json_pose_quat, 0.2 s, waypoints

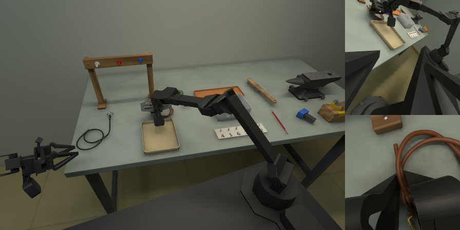R 634 -195 12, 51 -7 -86, -13 -99 0, 7. L 343 158 176, 19 -94 -29, -84 -31 44, 66. Camera -129 -27 693, 70 -24 -67, -33 -94 0
{"right": {"position": [0.634, -0.195, 0.012], "rotation": [0.017, 0.962, -0.063, 0.266], "gripper": 0.007}, "left": {"position": [0.343, 0.158, 0.176], "rotation": [0.476, 0.724, -0.348, 0.358], "gripper": 0.066}}

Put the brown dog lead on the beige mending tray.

{"right": {"gripper": 0.000}, "left": {"rotation": [0.475, 0.725, -0.348, 0.357]}}
